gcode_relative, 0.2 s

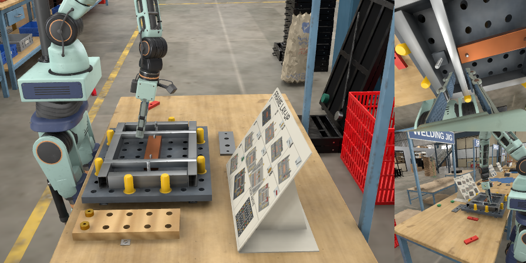R 278 -143 912, -20 0 -98, 0 -100 0, 33. Base. Camera 465 -1492 1523, 0 91 -42, 100 -1 -2

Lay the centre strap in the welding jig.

G91 G1 X8.5 Y1.8 Z25.3 A-0.4 B-0.3 C-2.5 S69.7
